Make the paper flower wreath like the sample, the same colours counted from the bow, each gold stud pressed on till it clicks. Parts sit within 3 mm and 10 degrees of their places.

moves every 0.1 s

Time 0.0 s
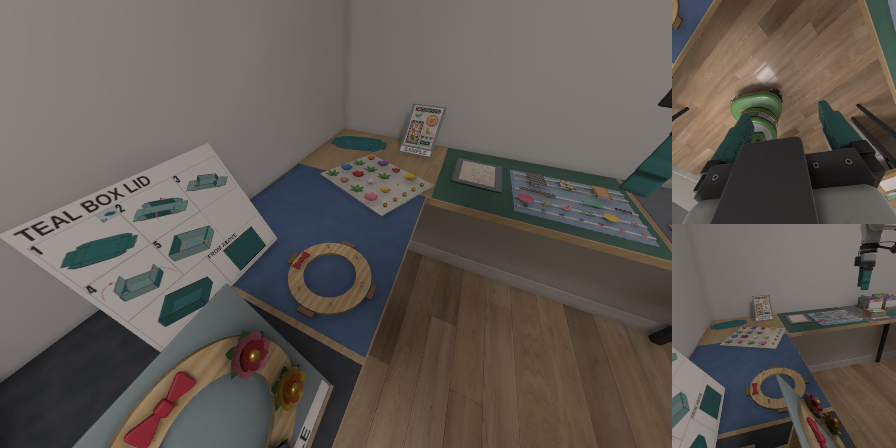C543 R612547319500600500585500553094e644505241 E467543

hold
E509503
E531512
E563524
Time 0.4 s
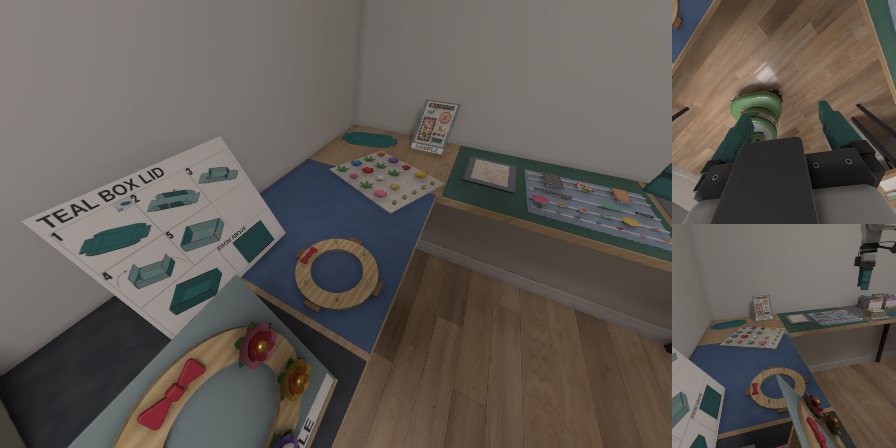C545 R618547311500600500588500547094e645504231 E471544

E595536
E621546
E636552
E638553
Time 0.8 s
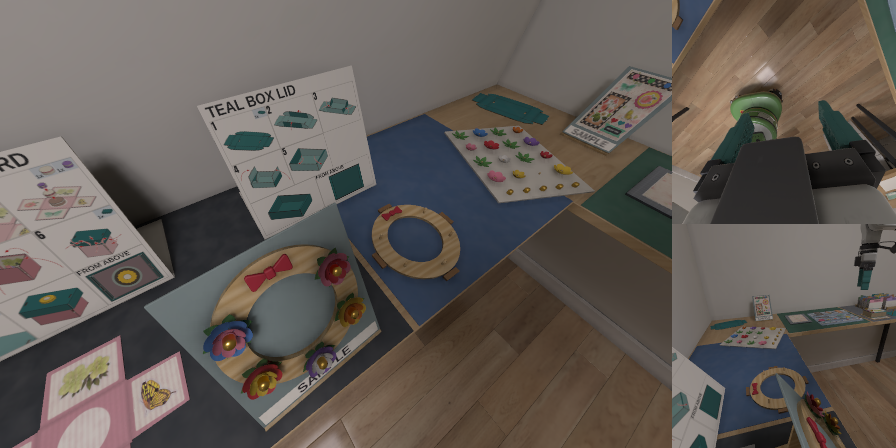C556 R643543243500600500600500496094e625500160 E501556

E628548
E606540
E573527
hold
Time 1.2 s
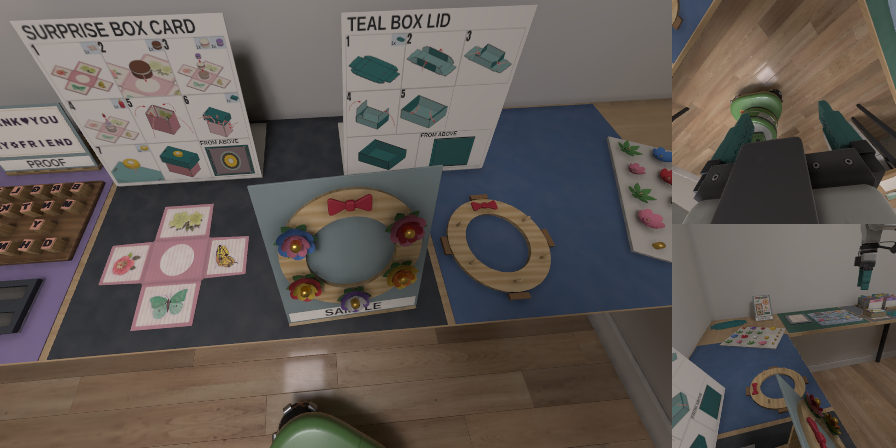C566 R634541183500600500589500454094e583498116 E527565

hold
hold
hold
hold
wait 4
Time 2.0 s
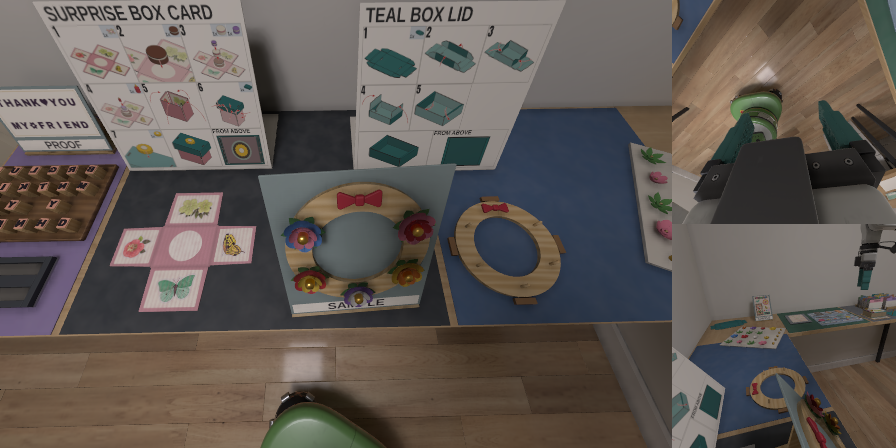C566 R632540179500600500587500451094e579497114 E529566

Re501498499
R500501500e501495498
Re501494497
Re501494497
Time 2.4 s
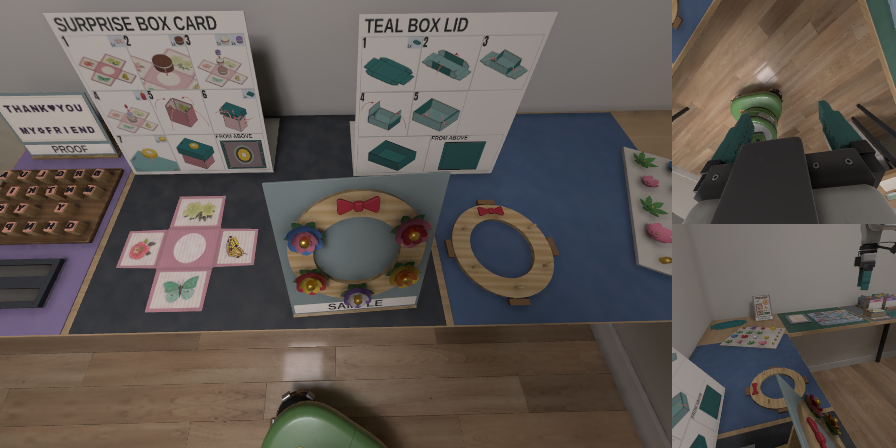C566 R632545179500600500587500451094e579500113 E529566

Re501493497
Re501492497
Re501491497
Re501491497
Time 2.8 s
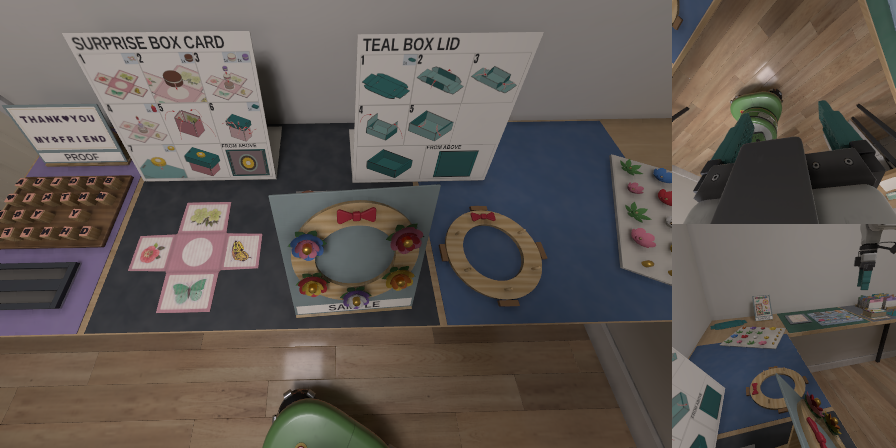C566 R632553179500600500587500451094e580505112 E529566

Re502492497
Re502491497
Re502490497
Re501491498
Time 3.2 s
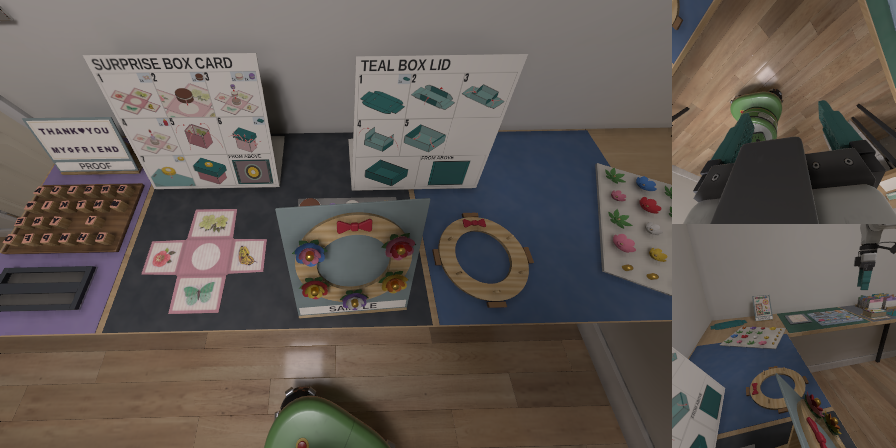C566 R632562179500600500587500451094e580510111 E529566

Re501492498
R500499500e501493498
Re501493499
Re501495499
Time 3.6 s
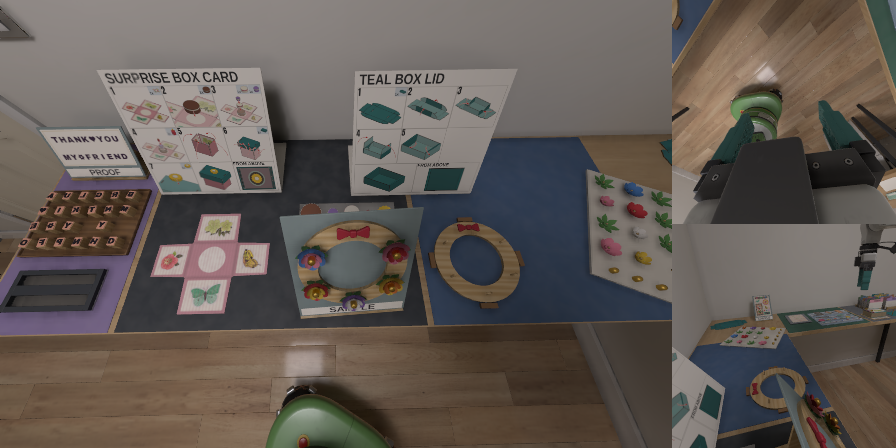C566 R632569179500600500587500451094e581513110 E529566

hold
R499499500
hold
hold
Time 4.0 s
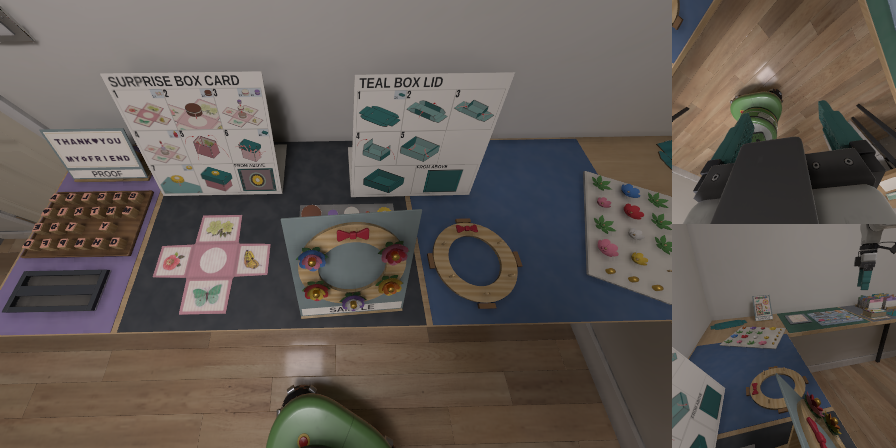C566 R632570179500600500587500451094e581514110 E529566

hold
hold
B502498500
B506494499
B511487498
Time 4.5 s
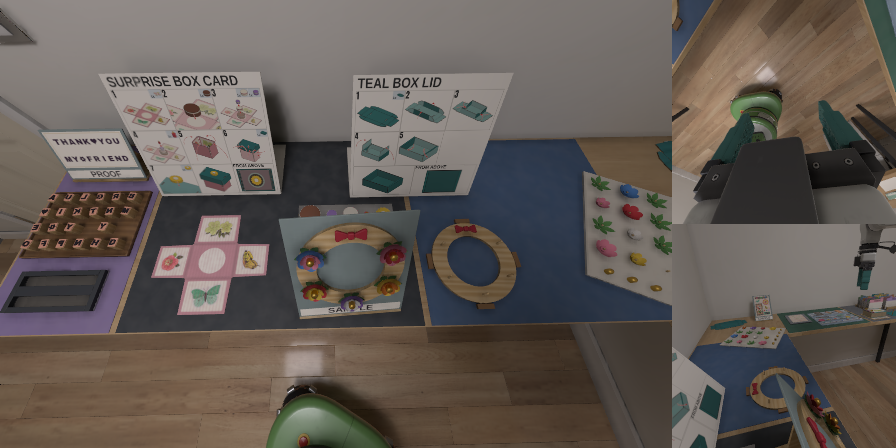C566 R632570179500600500587500451094e581514110 E529566

B517481497
B522475496
B527469495
B531464494
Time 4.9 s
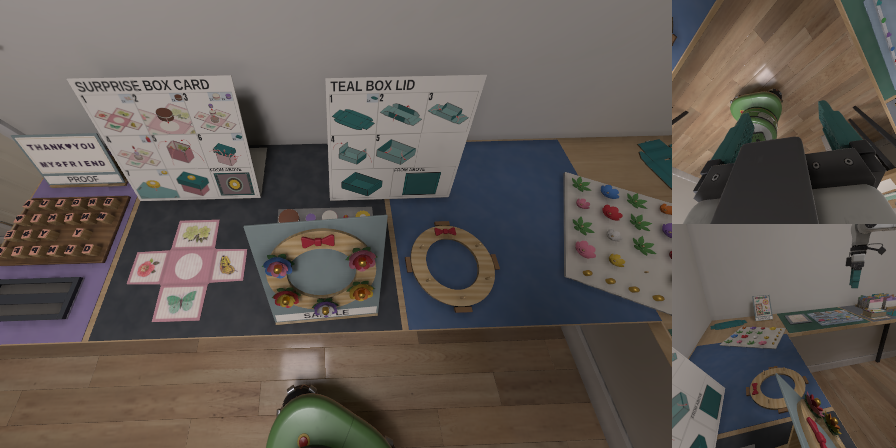C566 R632570179500600500587500451094e581514110 E529566

B535460494
B538457494
B540454493
B542452492
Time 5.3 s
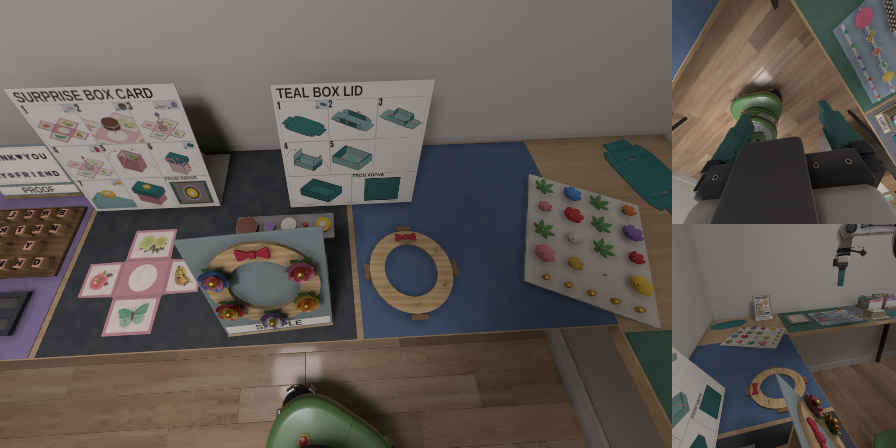C566 R632570179500600500587500451094e581514110 E529566

B544451492
B544451492
B543451492
B541452493
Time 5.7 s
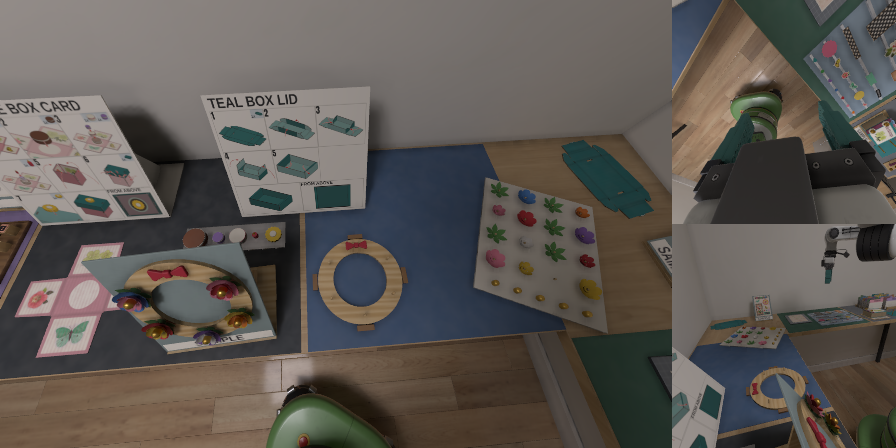C566 R632570179500600500587500451094e581514110 E529566

B540455493
B537458493
B534462494
B530466495
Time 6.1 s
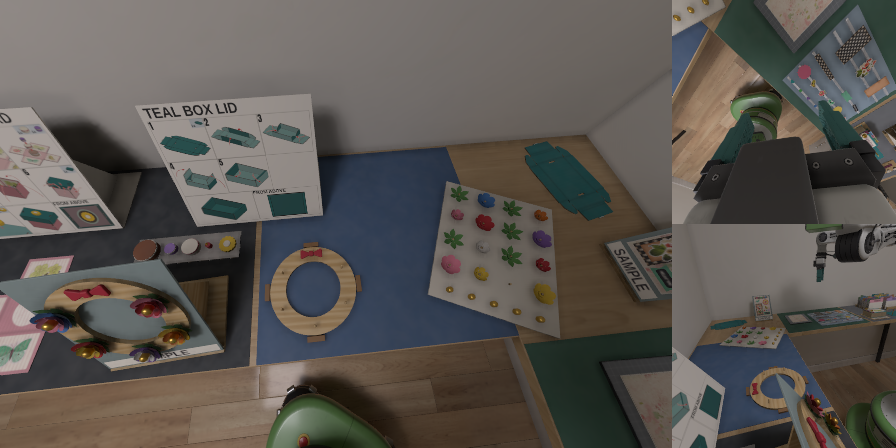C566 R632570179500600500587500451094e581514110 E529566

B525471495
B520477496
B515483498
B510489499
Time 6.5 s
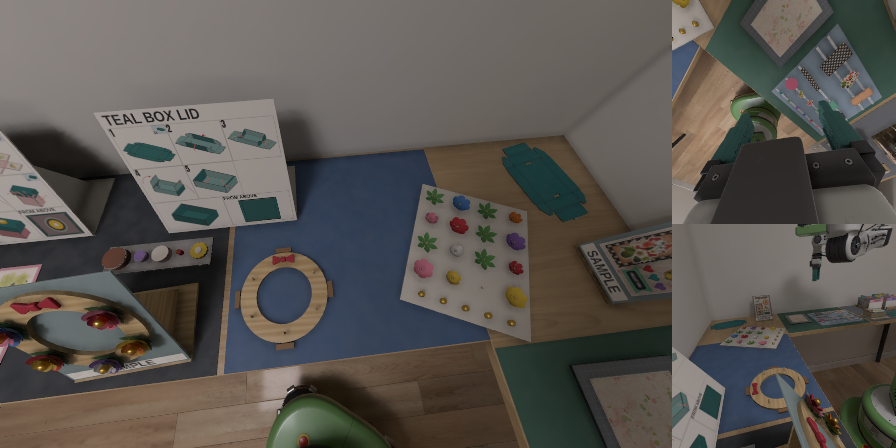C566 R632570179500600500587500451094e581514110 E529566

B504495499
hold
hold
hold
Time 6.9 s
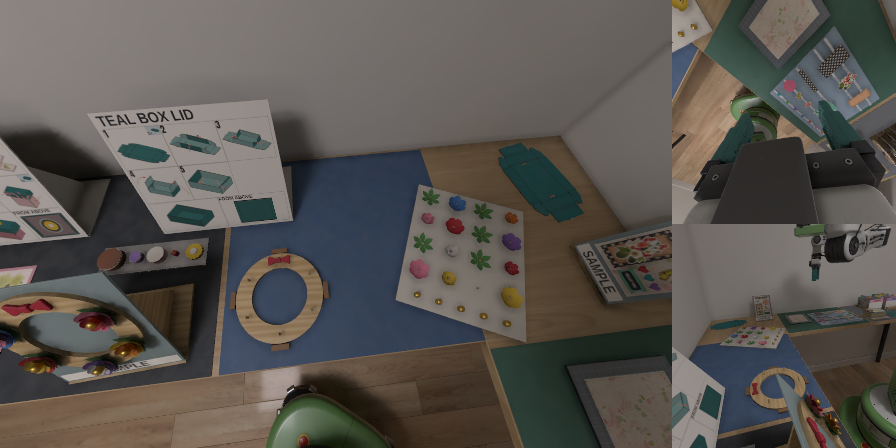C566 R632570179500600500587500451094e581514110 E529566

R496503506
R492506512500501500500
R488511519500502500500
R485514524
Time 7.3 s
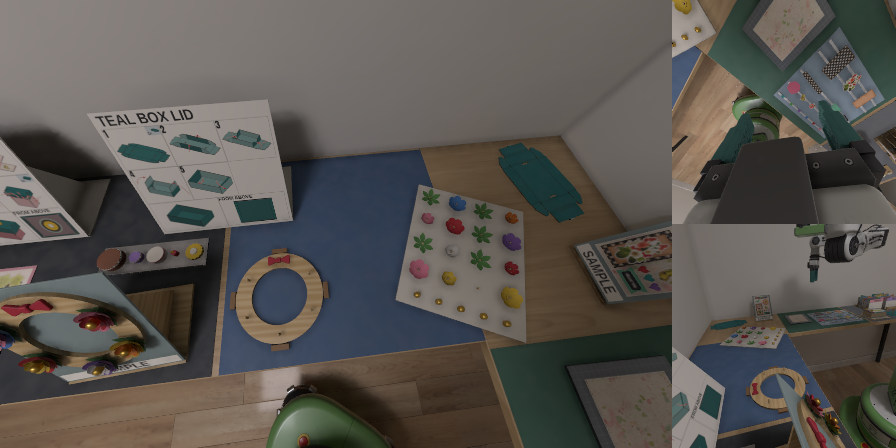C566 R629573184500600500586500450094e583515111 E529566

R480517531500501500500
R477520537500501500473e521505516
R475522540500501500500
R474523541500502500500
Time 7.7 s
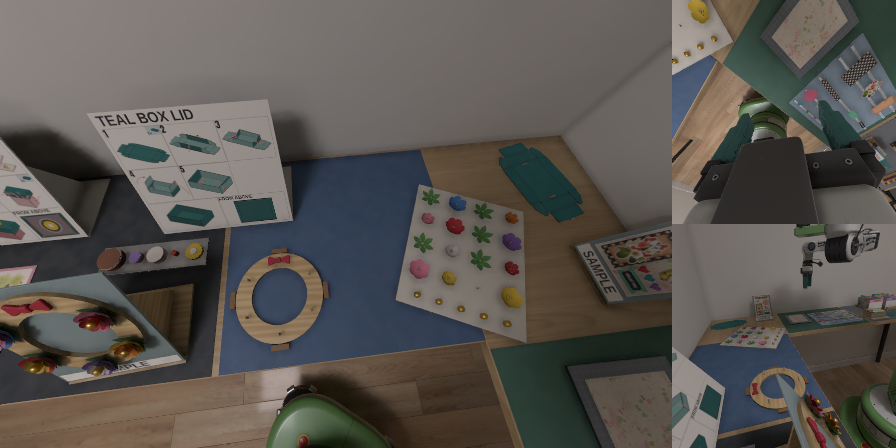C566 R620581199500600499586500448094e592518118 E529566

R474523541
R475521539501501500500
R482515527
R490508515
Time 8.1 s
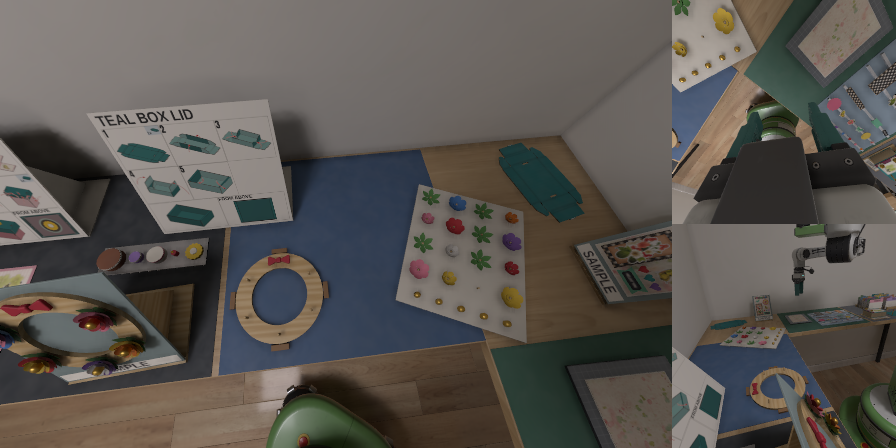C566 R610590214500600500585500447067e603524128 E529566

R495505509e506514507
R496504509e505537507
R496504508e503558510
R496503510e500575517
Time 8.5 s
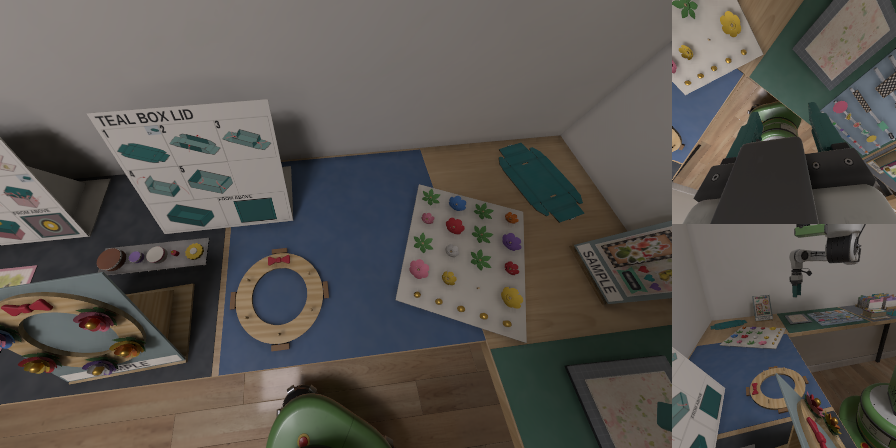C566 R608592218500600500585500447067e605538132 E529566

R496504509e493589526
R495505507499501500500e489580529
R495506505e493546522
R495505506499501500500
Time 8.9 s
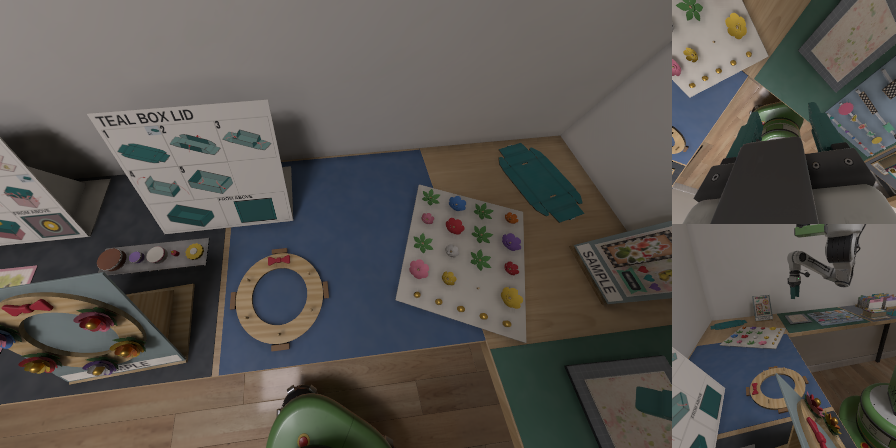C566 R607594221500600500584500446067e602568142 E529566

R489510518
R480517532500501500500
R474522540e513506535
R472523541501501500500e519488534
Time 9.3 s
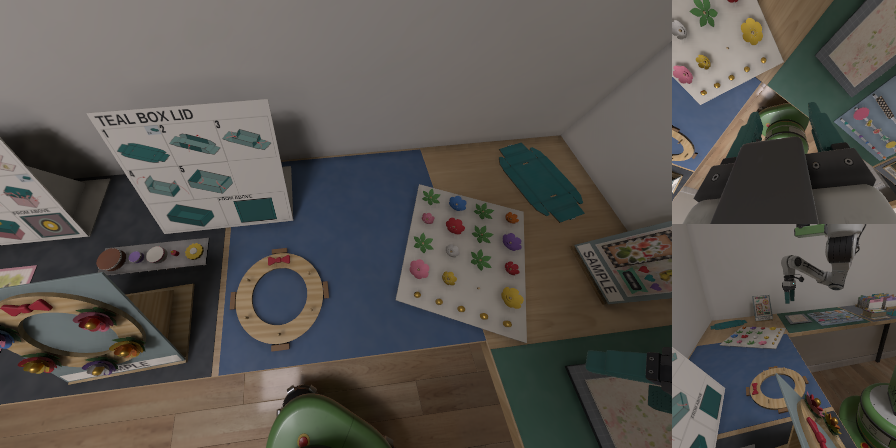C566 R599600233500600499583500445067e606571153 E529566

R473523541501501500500e525472534
R474523541500502500500e526468541
R474523542e521475547
R473523542501501500500e510494550
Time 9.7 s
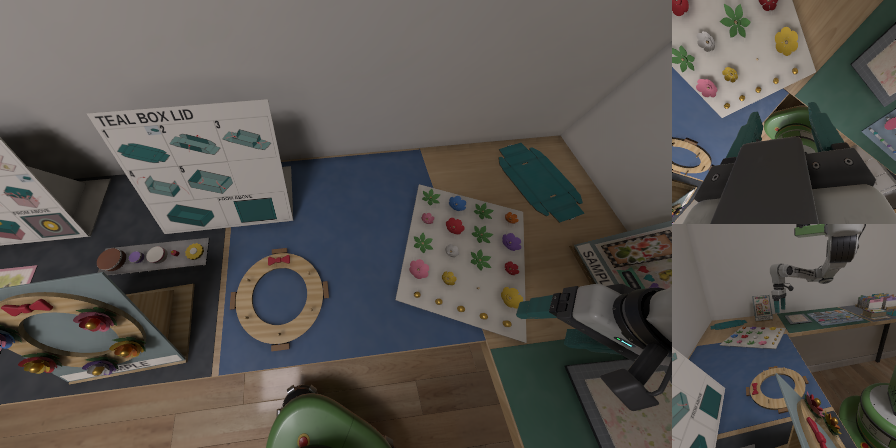C566 R588610251500600499582500443067e616561170 E529566

R474523541501501500500e501510549
R474523541501502500500e495517549
R474523542
R473523541501501500500
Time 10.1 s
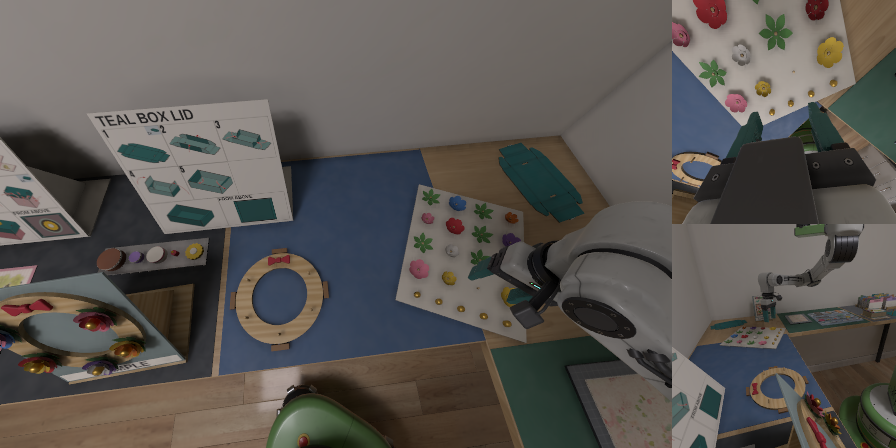C566 R577620269500600499581500441067e615566192 E529566

R474523541501501500500
R475523541501501500500
R475523539500502500500e482512542
R477523537e482509539
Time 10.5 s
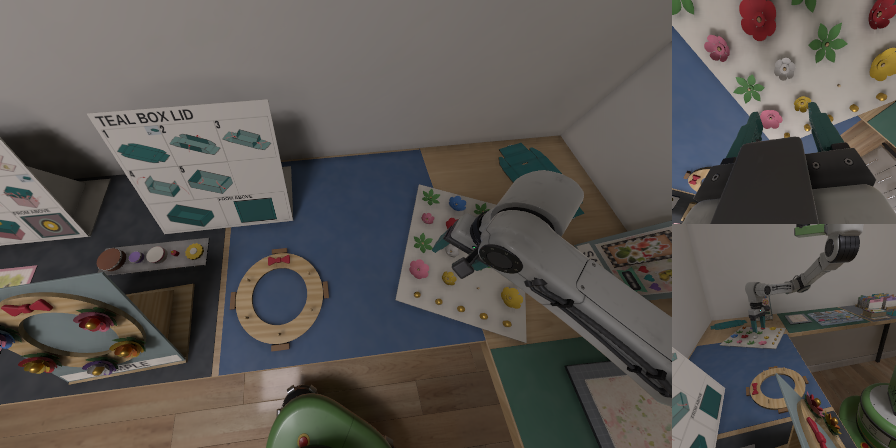C566 R567631286500600499580500440067e608573211 E529566

R481521531501501500500e483508531
R485518524501501500500
R490514516501501500500
R494511510501501500500
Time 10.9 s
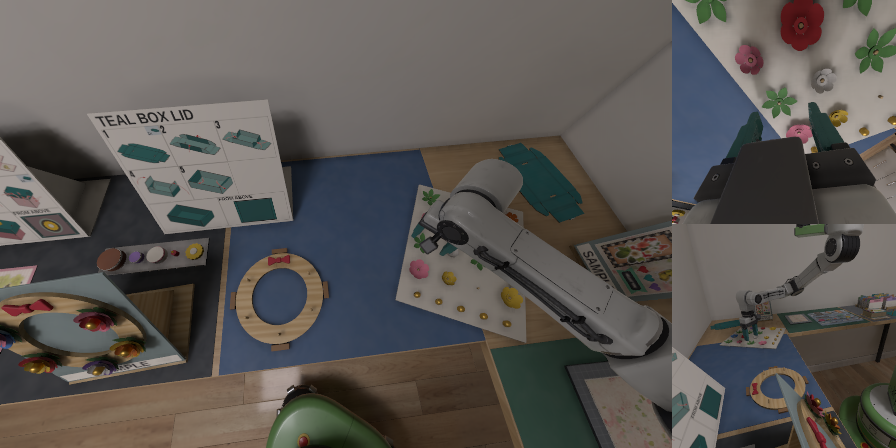C566 R560639297500600499579500439067e602576222 E529566

R498507505
R499504502
R500502500
hold
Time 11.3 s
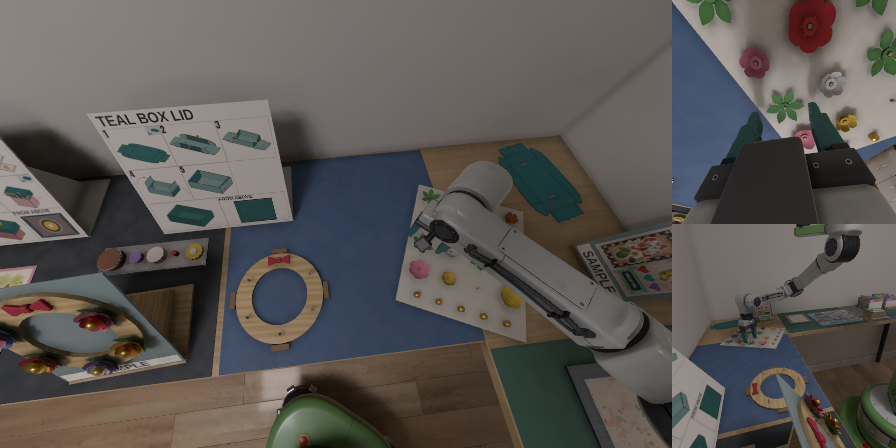C566 R559641298500600500579500438067e601577223 E529566

hold
hold
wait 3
R501507500
R501514501
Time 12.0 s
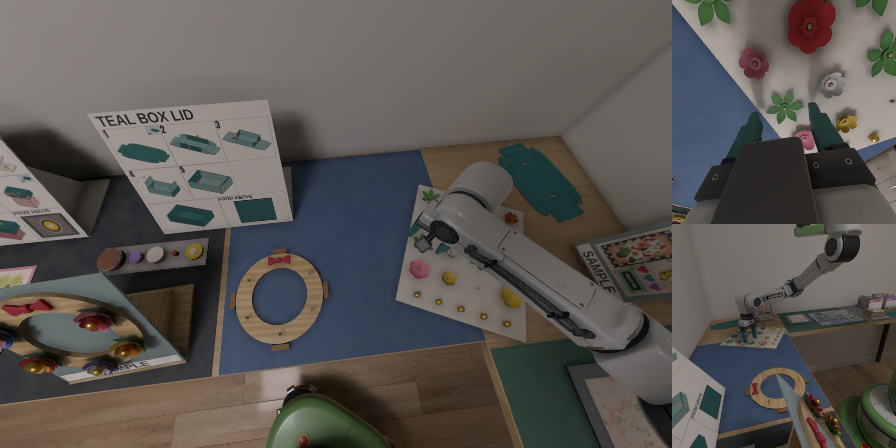C566 R560642298500600500579500438067e601578223 E529566

R501513501
R500507500
R500503500
hold
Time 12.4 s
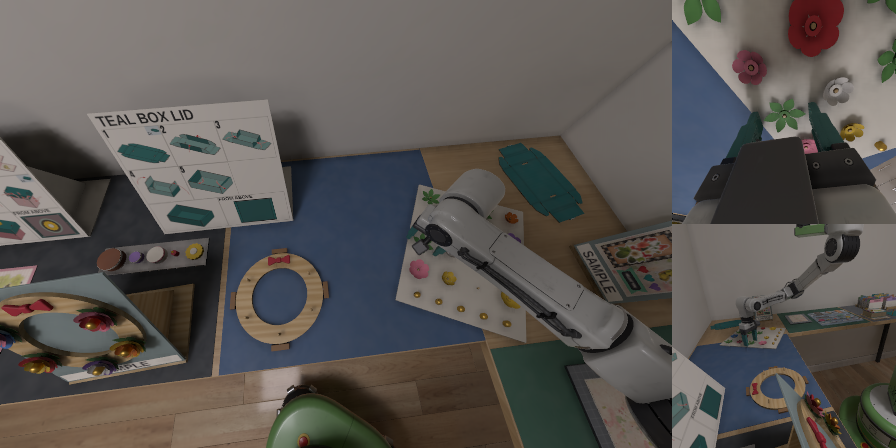C566 R560646298500600500579500438067e600579222 E529566

hold
R500499500500500500497
R500499500500500500496
hold
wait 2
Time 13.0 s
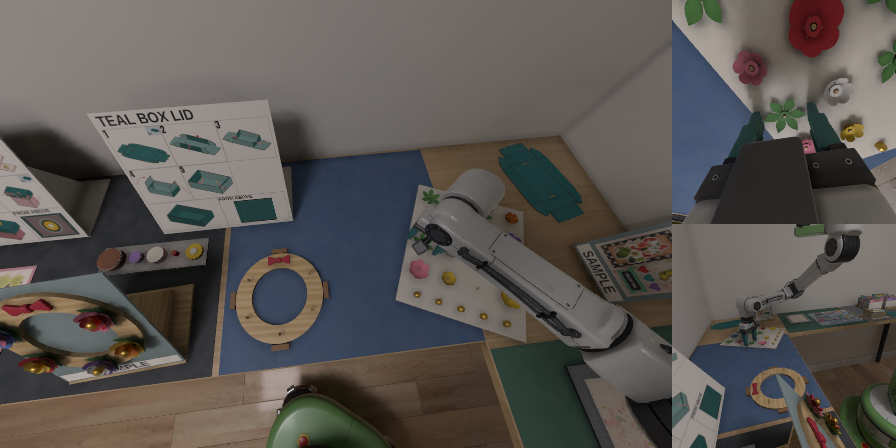C566 R560646298500600500579500438063e600579222 E529566

R500500499500500500497
hold
R500500500500500500497
hold
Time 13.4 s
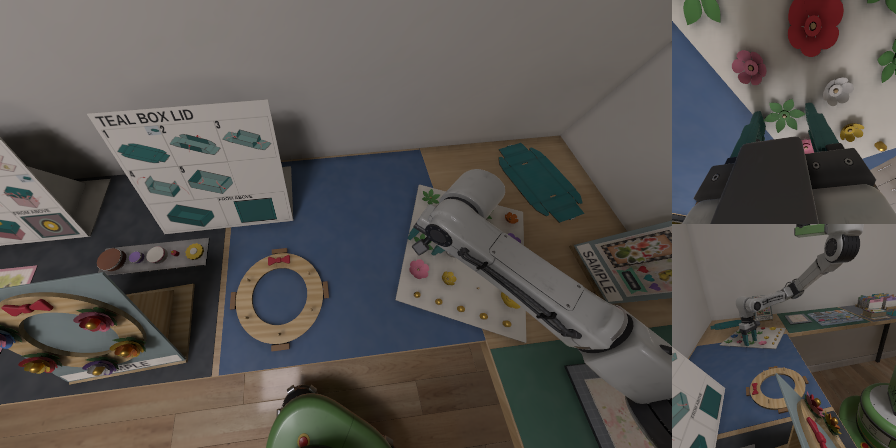C566 R560646298500600500579500438059e600579222 E529566

hold
hold
hold
R500496500
R499492500
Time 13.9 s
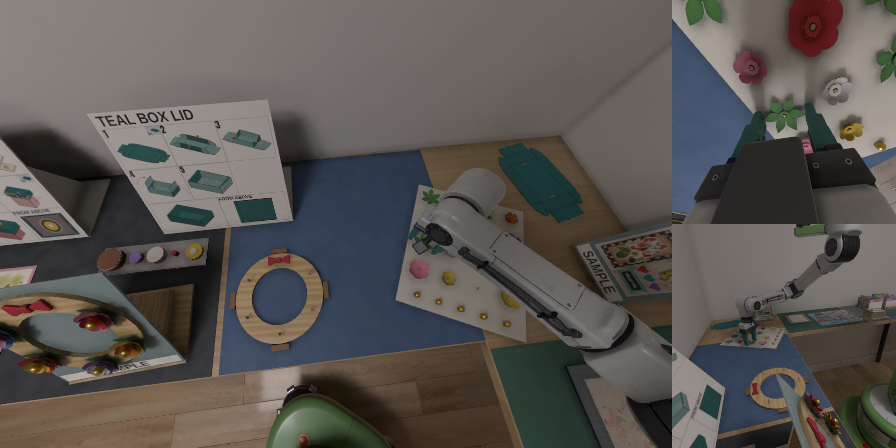C566 R560645298500600500579500438057e600579222 E529566

R498485499500498500500e505491503
R494479498500495500500e507487504
R482476495500491500500
R468477492500488500500
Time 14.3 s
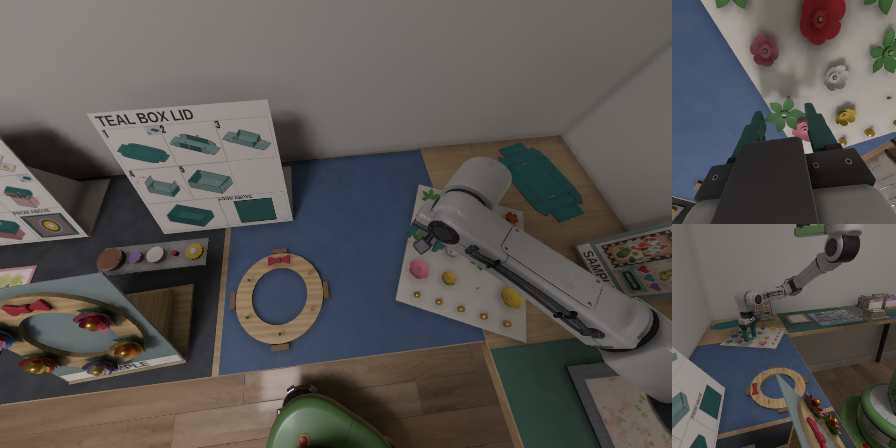C566 R554637297500600500584500446057e602575224 E529566

R456483488500487500500
R449489486499487500500
R445495485499487500500e483503522
R445498485500487500500e481503523
